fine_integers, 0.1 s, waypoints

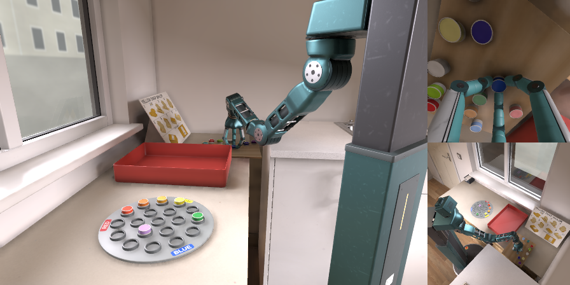R 624 -104 848, 1 0 -100, -76 65 -1, 25, tips 0 -21 152, 18 11 153, -18 10 152. Base. Camera -394 735 1239, 79 -55 -27, -58 -82 -1
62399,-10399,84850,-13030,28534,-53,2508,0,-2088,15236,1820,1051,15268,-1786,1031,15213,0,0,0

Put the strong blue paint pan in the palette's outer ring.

62406,-10391,85847,-13032,28539,-48,1023,0,-1276,14938,735,417,14734,-1050,568,14867,5,0,-4
